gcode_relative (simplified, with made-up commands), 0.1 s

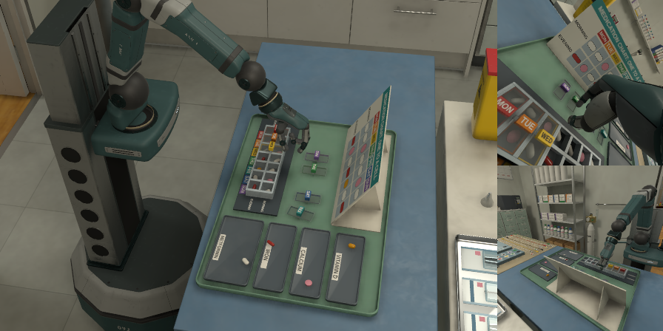R 559 -106 65, 0 -17 -99, 100 0 0, 12, tips 15 28 124, 15 66 125, 6 44 74. Base. Camera 780 -1377 1275, -19 69 -70, 97 23 -3

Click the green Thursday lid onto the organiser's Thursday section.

G91 G1 X10.8 Y-3.1 Z-2.7 A0.1 B0.2 C-0.3 S12.0
